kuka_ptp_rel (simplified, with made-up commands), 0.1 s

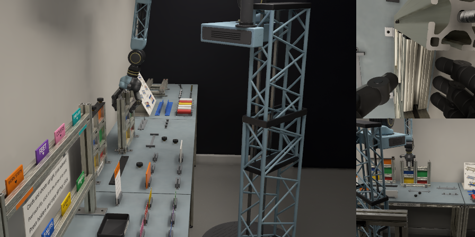R joints -29 67 2 106 -11 -7 -3, 605 350 1005, 18 18 -97, 69 68 25, 51, tips 0 -38 176, 30 37 178, 0 36 178, -30 36 178. Torso joints 925. Base. Camera -1246 1716 1621, 70 -66 -28, -69 -73 1

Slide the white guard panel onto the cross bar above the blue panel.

GRIP(52.1)
